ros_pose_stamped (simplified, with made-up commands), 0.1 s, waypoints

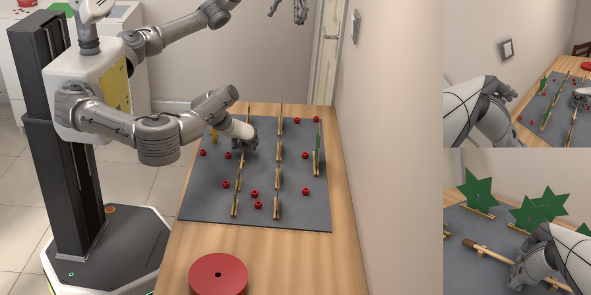R 563 -36 20, -2 29 -96, 100 6 0, 0, tips 18 42 122, 19 58 123, 7 47 77, -11 44 68. L 639 332 349, -22 -37 -90, -86 52 0, 104, tips 9 10 133, 25 -112 135, 6 -113 135, -11 -113 131. Base. Camera 749 -1334 893, -16 82 -55, 98 19 -1
right_pose: {position: {x: 0.5632, y: -0.0359, z: 0.0204}, orientation: {x: -0.677, y: -0.721, z: -0.101, w: 0.107}}
right_gripper: {position: 0.0000}
right_thumb: {thumb_x: 0.0182, thumb_y: 0.0416, thumb_z: 0.1216}
right_index: {index_x: 0.0194, index_y: 0.0583, index_z: 0.1227}
right_middle: {middle_x: 0.0069, middle_y: 0.0468, middle_z: 0.0767}
right_ring: {ring_x: -0.0108, ring_y: 0.0438, ring_z: 0.0683}
left_pose: {position: {x: 0.6388, y: 0.3323, z: 0.3491}, orientation: {x: 0.480, y: -0.850, z: 0.109, w: 0.189}}
left_gripper: {position: 0.1037}
left_thumb: {thumb_x: 0.0088, thumb_y: 0.0099, thumb_z: 0.1331}
left_index: {index_x: 0.0249, index_y: -0.1125, index_z: 0.1348}
left_middle: {middle_x: 0.0065, middle_y: -0.1126, middle_z: 0.1353}
left_ring: {ring_x: -0.0113, ring_y: -0.1132, ring_z: 0.1313}
base: {forward: 0.0000, left: 0.0000, turn_left: 0.000}

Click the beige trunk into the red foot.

right_pose: {position: {x: 0.5635, y: -0.0364, z: 0.0338}, orientation: {x: -0.678, y: -0.721, z: -0.097, w: 0.104}}
right_thumb: {thumb_x: 0.0204, thumb_y: 0.0634, thumb_z: 0.1110}
right_index: {index_x: 0.0244, index_y: 0.0384, index_z: 0.1096}
right_middle: {middle_x: 0.0069, middle_y: 0.0468, middle_z: 0.0736}
right_ring: {ring_x: -0.0108, ring_y: 0.0438, ring_z: 0.0653}
left_pose: {position: {x: 0.6385, y: 0.3321, z: 0.3499}, orientation: {x: 0.480, y: -0.850, z: 0.109, w: 0.189}}
base: {forward: 0.0000, left: 0.0003, turn_left: 0.000}
